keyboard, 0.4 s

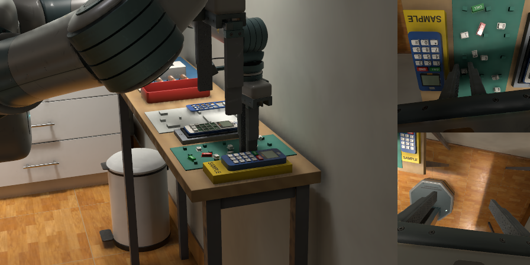R 22 301 1015, 0 100 0, 30 0 -95, 128. L 93 540 1376, 0 100 0, -42 0 91, 20. Camera 555, -1 34 94, 100 3 0

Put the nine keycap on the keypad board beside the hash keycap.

L> r4 x10
